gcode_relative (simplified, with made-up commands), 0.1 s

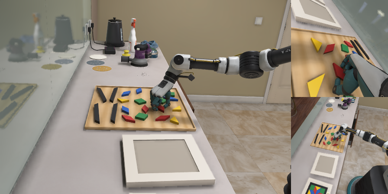R 433 -611 4, 0 0 -100, 93 37 0, 24, tips 16 20 107, 16 74 108, 6 44 74, -10 41 66, -21 39 60. Base. Camera 925 450 548, -34 -86 -38, -94 34 6

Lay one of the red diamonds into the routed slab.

G91 G1 X-0.3 Y-0.1 Z0.4 A0.0 B0.0 C0.0 S15.8
